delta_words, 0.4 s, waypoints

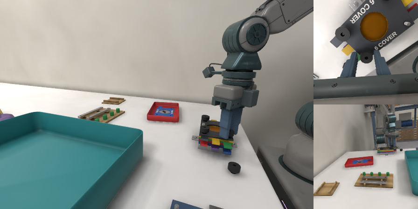R 190 169 351, 1 100 0, 82 -1 57, 33. Base. Camera 231, 1 28 96, 100 -2 0

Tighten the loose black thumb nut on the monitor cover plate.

R right 0 ccw 47 B500500500
